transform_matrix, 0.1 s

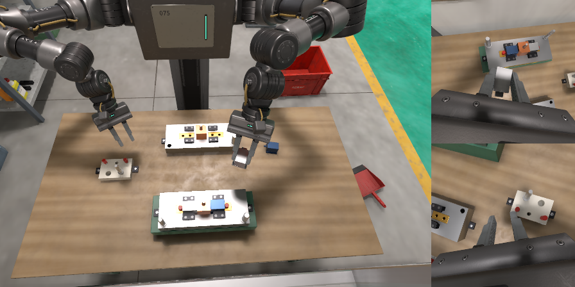R 493 -219 122, 43 24 -87, 49 -87 0, 29. L 646 150 256, 49 -20 -85, -38 -92 -1, 30. Camera 926 38 836, -49 7 -87, 7 100 3
right matrix: 0.755 0.491 0.434 0.493 0.426 -0.871 0.244 -0.219 0.498 0.001 -0.867 0.122; gripper: 0.029
left matrix: 0.781 -0.382 0.494 0.646 -0.326 -0.924 -0.200 0.150 0.533 -0.005 -0.846 0.256; gripper: 0.030

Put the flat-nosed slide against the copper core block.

right matrix: 0.756 0.489 0.435 0.500 0.425 -0.872 0.243 -0.273 0.498 0.002 -0.867 0.112
left matrix: 0.686 -0.587 0.429 0.603 -0.493 -0.809 -0.319 0.105 0.534 0.007 -0.845 0.265; gripper: 0.000
